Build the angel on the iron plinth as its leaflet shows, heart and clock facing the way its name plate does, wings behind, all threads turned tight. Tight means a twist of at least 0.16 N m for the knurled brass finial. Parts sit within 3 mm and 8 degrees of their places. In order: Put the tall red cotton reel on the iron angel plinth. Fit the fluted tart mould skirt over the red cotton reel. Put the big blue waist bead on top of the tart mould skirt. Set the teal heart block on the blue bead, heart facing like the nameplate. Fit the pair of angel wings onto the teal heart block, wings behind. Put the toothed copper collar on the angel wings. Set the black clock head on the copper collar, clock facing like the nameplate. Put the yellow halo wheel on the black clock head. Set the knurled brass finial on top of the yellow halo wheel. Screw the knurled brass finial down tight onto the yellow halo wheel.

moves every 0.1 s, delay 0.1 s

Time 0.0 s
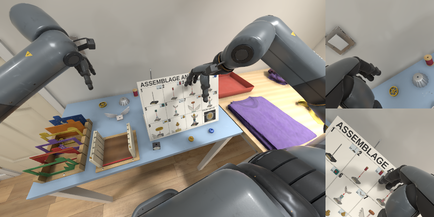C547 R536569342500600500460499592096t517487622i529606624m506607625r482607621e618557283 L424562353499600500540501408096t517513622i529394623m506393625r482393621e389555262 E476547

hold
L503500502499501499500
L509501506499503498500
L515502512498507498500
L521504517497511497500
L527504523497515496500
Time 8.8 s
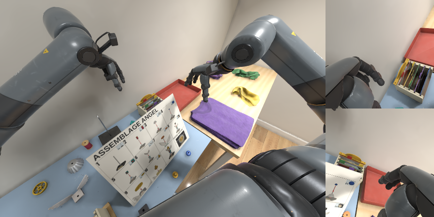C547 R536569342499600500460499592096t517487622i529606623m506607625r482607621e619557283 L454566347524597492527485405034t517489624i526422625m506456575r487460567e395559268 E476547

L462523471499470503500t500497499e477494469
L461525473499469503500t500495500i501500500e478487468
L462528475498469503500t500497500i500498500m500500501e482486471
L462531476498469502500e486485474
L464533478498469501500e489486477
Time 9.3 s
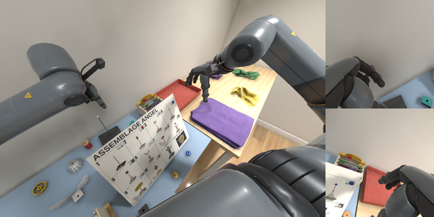C547 R536569342499600500460499592096t517487622i529606623m506607625r482607621e618557283 L434579332520598506576488436027t517484624i526426625m506456574r487460566e382557250 E476547

L465534479498469501500e492493481
L467537481498469501500e495502486
L469540483499469501500e497505490
L471542485500470502500e498504493
L473544486501471503500e499511495
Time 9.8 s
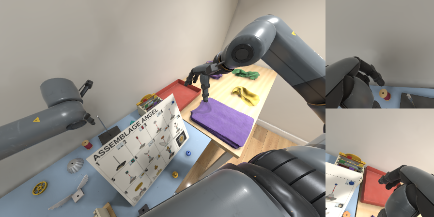C547 R536569342499600500460499592096t517487622i529606623m506607625r482607621e618557283 L415599321514598514599488488029t517485624i526423625m506456575r487460566e378555240 E476547

L476542489502473504500e502516501
L479539491501476505500
L483534494501481505500
L487527496501486505500
L490519497501490504500
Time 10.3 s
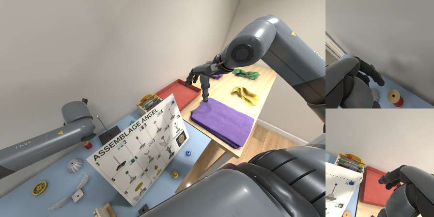C547 R536569342500600500460499592096t517487622i529606623m506607625r482607621e619557283 L402620316499598519594494534029t517485624i526423625m506456575r487460566e379563240 E476547

L494512498500493502500
L497506499500497501500
hold
hold
L500500500
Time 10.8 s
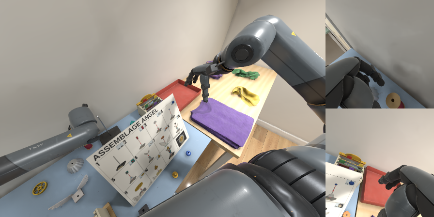C547 R536569342500600500460499592096t517487622i529606623m506607625r482607621e618557283 L399626315493598520590497544029t517485624i526423625m506456575r487460566e380566241 E476547

L499506501
L498513502
L498519502
L496523502
L496525502
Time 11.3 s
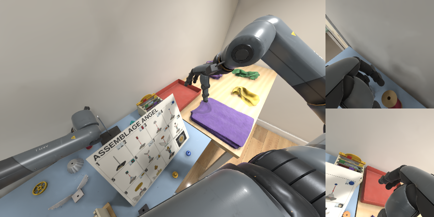C547 R536569342500600500460499592096t517487622i529606623m506607625r482607621e618557283 L398633316493598520590497544029t517485624i526423625m506456575r487460566e381569242 E476547

L498522502e503507503
L499517501e502504503
L500511501
L500506500
hold
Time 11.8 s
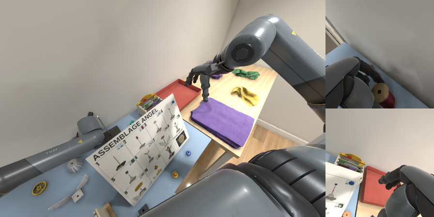C547 R536569342500600500460499592096t517487622i529606623m506607625r482607621e618557283 L397642317493598520590497544029t517485624i526423625m506456575r487460566e382572243 E476547

hold
Lt500497500i500503500
L500500500t500495500i500505500
Li500505500
Lt500495500i500505500
Lt500496500i500505500
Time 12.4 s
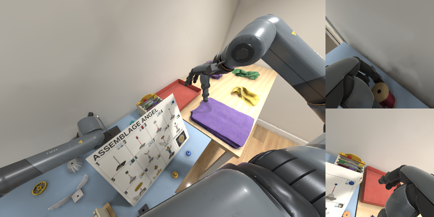C547 R535569342500600500460499592096t517487622i529606623m506607625r482607621e618557283 L397642317493598520590497544022t517480624i526428625m506456575r487460566e382572243 E476547

Lt500496500i500505500
Lt500495500i500505500
Lt500498499i500502499
Lt500495498i499506498m500500498r500500499
Lt500491498i499509497m500500497r500500497
Lt501489498i499510497m500500497
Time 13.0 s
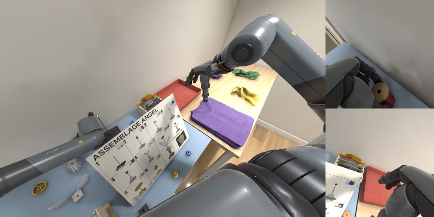C547 R536569342500600500460499592096t517487622i529606623m506607625r482607621e618557283 L397642317493598520590497544016t517477623i525433625m506456574r487460566e382572243 E476547

Lm500500497r500500497
Lm500500497r500500497
Li499509498m500500497r500500497
Lm500500497r500500497
L500499500
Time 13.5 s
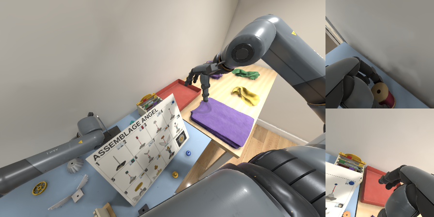C547 R536569342500600500460499592096t517487622i529606624m506607625r482607621e618557283 L397642317493598520590497544015t516476623i525433625m506456569r487460561e382572243 E476547

L500493499m500500497r500499498
L500485499
L501476499500501500500m500500497r500499498
L502469498500503500500
L503460497500506500500e493480493
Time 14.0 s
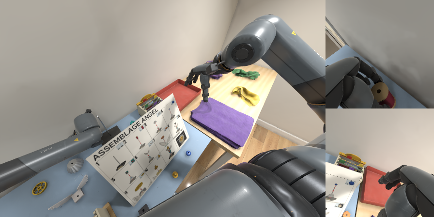C547 R536569342500600500460499592096t517487622i529606623m506607625r482607621e618557283 L397634317494598520590497543015t516476623i525433625m506456565r487459558e381570242 E476547

L506455496500510500500t503491498m500499499r500499499e492475491
L509451497500515500500
L511450499500519500500
L513449504499524500500
L516452509500527499500
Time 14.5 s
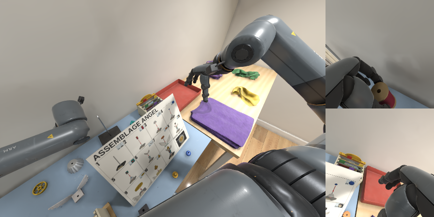C547 R535569342500600500460499592096t517487622i529606623m506607625r482607621e618557283 L402609315499598521598498518016t517476623i525433625m506455564r487458556e377558236 E476547

L518455513500529499500e497476491
L520461515500530500500e499478494
L521467516500530500500
L520474515500530500500
L517481513501529499500
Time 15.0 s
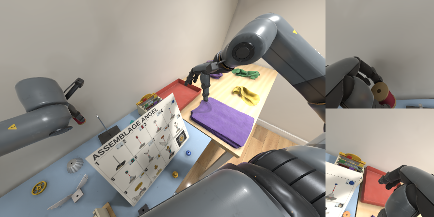C547 R535568342500600500460499592096t517487622i529606623m506607625r482607621e618557283 L413587322510598518593497464016t517476623i525433625m506455564r487458556e376546232 E476547

L513489509501526499500
L507494507500522500500
L502498505500518500500
L499500504501513499500
L498501503501508499500
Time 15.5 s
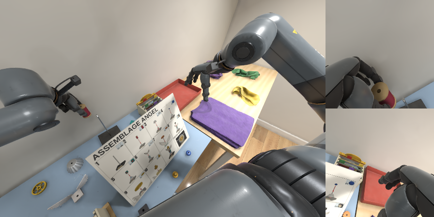C547 R535568342500600500460499592096t517487622i529606623m506607625r482607621e618557283 L418583327516598512570497428016t517476623i525433625m506455564r487458556e375543228 E476547

L498500501500504500500
L499500500
hold
hold
L505500504
L509501507
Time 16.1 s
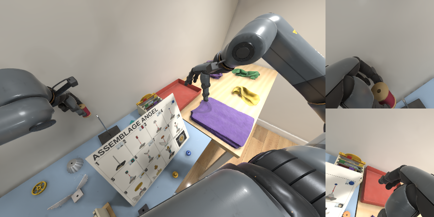C547 R535568342500600500460499592096t517487622i529606623m506607625r482607621e618557283 L417583327517598511566497425016t517476623i525433625m506455564r487458556e375543226 E476547

L512502510501500501500
L512504511e502503516
L510506508
L506508504500500501500
L502510501
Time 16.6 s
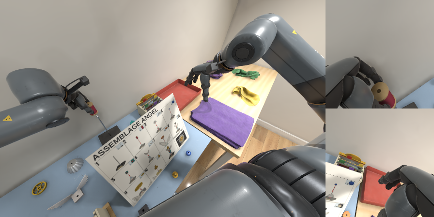C547 R535568342500600500460499592096t517487622i529606623m506607625r482607621e618557283 L423585332516598512566498425016t517476623i525433625m506455564r487458556e376546234 E476547

L500509500
L500505500
L500502500
hold
hold
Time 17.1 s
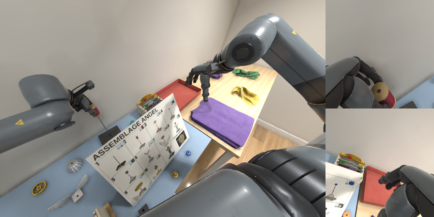C547 R536568342500600500460499592096t517487622i529606624m506607625r482607621e618557283 L423589332516598512566499425016t517476623i525433625m506455564r487458556e376548235 E476547

hold
L500501499
L500503499
L500505500
L500505500
L500504500
L500504500
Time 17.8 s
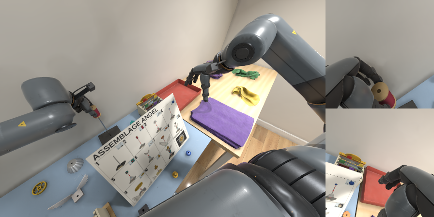C547 R536568342500600500460499592096t517487622i529606624m506607625r482607621e618557283 L423590332516598512566499425016t517476623i525433625m506455564r487458556e376548235 E476547

L500504500
L500503499
L499503500
L499503500
L500503500
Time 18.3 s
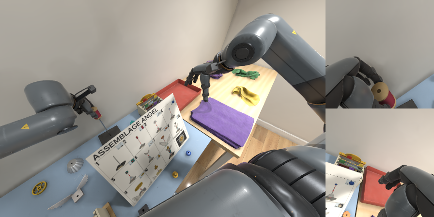C547 R535568342500600500460499592096t517487622i529606623m506607625r482607621e618557283 L423592332516598512566499425016t517476623i525433625m506455564r487458556e376549234 E476547

hold
L500502500
hold
L500500499
hold
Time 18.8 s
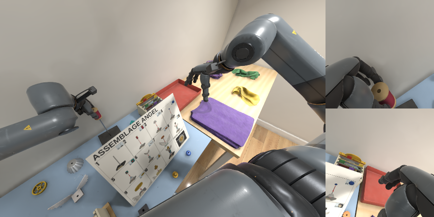C547 R536568342500600500460499592096t517487622i529606623m506607625r482607621e618557283 L423594332516598512566499425016t517476623i525433625m506455564r487458556e376550235 E476547

L500501500t500491498r500499500
L500506500
L500512500
L499519500502500498500
L499525499503500496500
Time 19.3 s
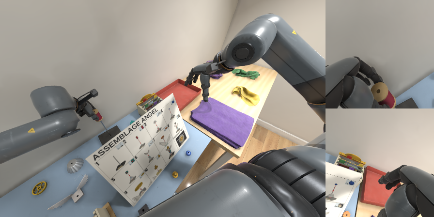C547 R535568342500600500460499592096t517487622i529606623m506607625r482607621e618557283 L423597332516598512566499425016t516476623i525433625m506455564r486457556e376551234 E476547

L498530498503500494500
L498534498504500493500
L498537499504500494500
L498537499503500496500
L498537499
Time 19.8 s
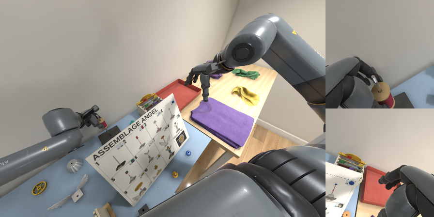C547 R535568342499600500460499592096t517487622i529606623m506607625r482607621e618557283 L423614332526595518566496425016t516476623i525433625m506455564r486457556e376560229 E476547

L499536499
L499534499
L500532499
L500527499
L500521499
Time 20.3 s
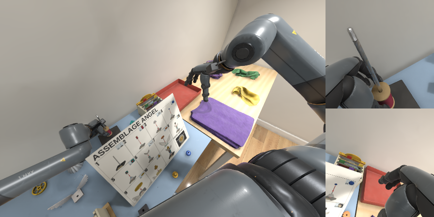C547 R535568342500600500460499592096t517487622i529606623m506607625r482607621e618557283 L423632332527594519566496425016t516476623i525433625m506455564r486457556e377570228 E476547

L499514499
L499509499
L499505499
hold
hold
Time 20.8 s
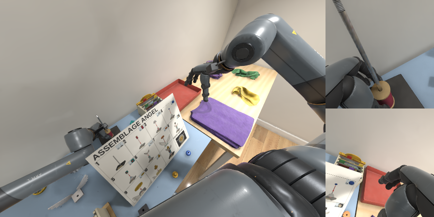C547 R535568342499600501460499592096t517487622i529606624m506607625r482607621e618557284 L422637332527594520566497425015t516476623i525433625m506455564r486457556e378574228 E476547

L500502500
L500502500 E502500
E517501
E546502
E580504
E611506
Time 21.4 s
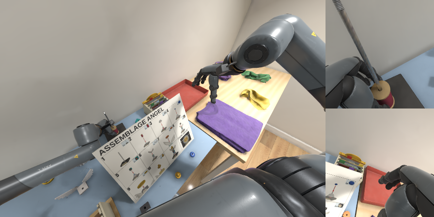C547 R547568338500600501470499595096t517487622i529606623m506607625r482607621e623557271 L433637340529594517557497418015t516476623i525433625m506455564r486457556e379574241 E482547

E630507
E634507
E621506
E595504
E560503
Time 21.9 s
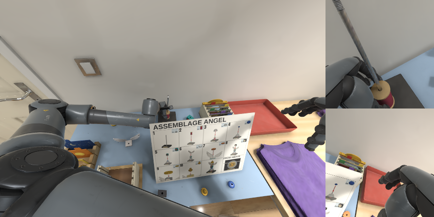C549 R603568288500600501535499594096t517487622i529606623m506607625r482607621e622556188 L514637359533594495495497400015t516476623i525433625m506455564r486457556e410573315 E520549

hold
hold
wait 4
L500500500
hold
hold
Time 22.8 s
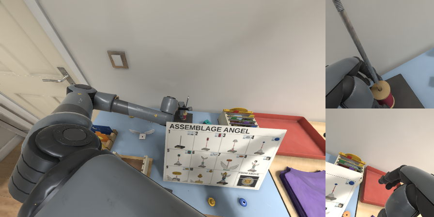C549 R610568272500600501549499587096t517487622i529606623m506607625r482607621e613556170 L533636356532594490480496402015t516476623i525433625m506455564r486457556e424573328 E529549

hold
L500500500
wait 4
Lt501495500i500505499
Lt501500500i500501500
Lt500501500i500499500
Lt500501500i500498500
Lt500502500i500498500
Lt500503500i500497500
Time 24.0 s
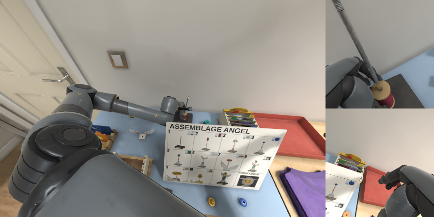C549 R610568272500600501549499587096t517487622i529606623m506607625r482607621e613556170 L533637355532594490480496402019t516478623i525431625m506455564r486457556e424573328 E529549

Lt500508500i501491500m500501504r500501504
Lt501513500i502486500m500502507r500503506
Lt501517500i502483500m500502507r500502507
Lt501517500i502483500m500500506r500501505
Lt500511500m500499504r500500504
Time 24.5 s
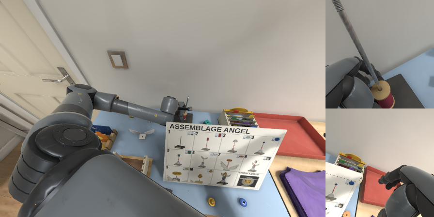C549 R610568272500600501549499587096t517487622i529606623m506607625r482607621e613556170 L533637355532594490480496402042t517494623i527414625m506457571r487460563e424573328 E529549

Lm500499503
Lr500500502
Lm500500501
L500497500
L500492500
L500484500
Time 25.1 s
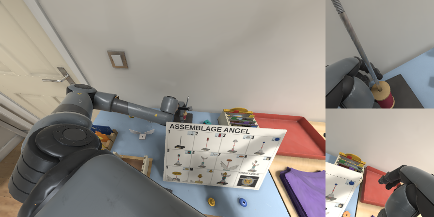C549 R610568272500600501549499587096t517487622i529606623m506607625r482607621e613556170 L533636355532594490480496402055t516502623i528406625m506456575r487460567e424573328 E529549

L500476500
L500467500
L500459501
L500453501e496473504
L500449500e498471504
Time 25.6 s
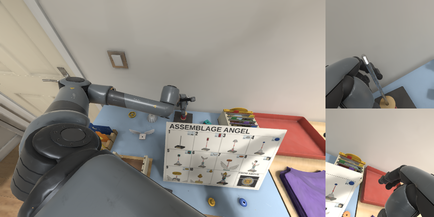C549 R610568272500600501549499587096t517487622i529606623m506607625r482607621e613556170 L533619356532594490480497402055t516502623i528406625m506456575r487460567e422566329 E529549

L501451500e499474503
L501457500499500500500
L500465500
L500472501
L499481500500501500500
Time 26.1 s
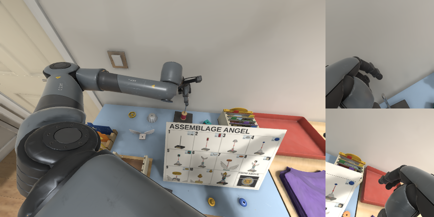C549 R610568272500600501549499587096t517487622i529606623m506607625r482607621e613556170 L533596356532594490480496402055t516502623i528406625m506456575r487460567e421553330 E529549

L496490499
L492501499499503502500
L487510498499505503500
L482517498499506504500
L476523497499508505500
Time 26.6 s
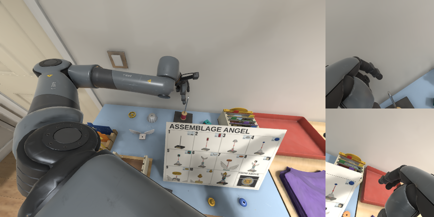C549 R610568272500600501549499587096t517487622i529606623m506607625r482607621e613556170 L529596355528595487475494403055t516502623i528406625m506456575r487460567e418550328 E529549

L471529498498510505500
L466534498498512505500
L463535499499513506500
L460534501500513506500
L459532502500513505500
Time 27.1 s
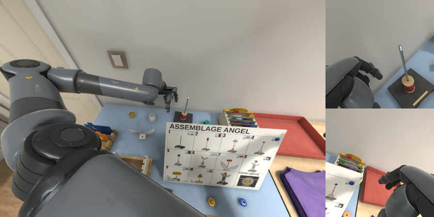C549 R610568272500600501549499587096t517487622i529606623m506607625r482607621e613556170 L511612353514597480456488411055t516502623i528406625m506456575r487460567e408546320 E529549

L458530502500513504500
L457526503501512504500
L457521503501510503500
L462514502501508502500
L467509502502505502500
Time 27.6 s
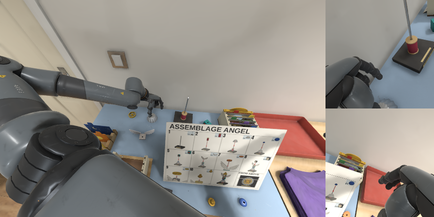C549 R610568272500600501549499587096t517487622i529606623m506607625r482607621e613556170 L488626355503598479439486422055t516502623i528406625m506456575r487460567e400538309 E529549

L475505502502503502500
L482503502
L490501502
hold
hold
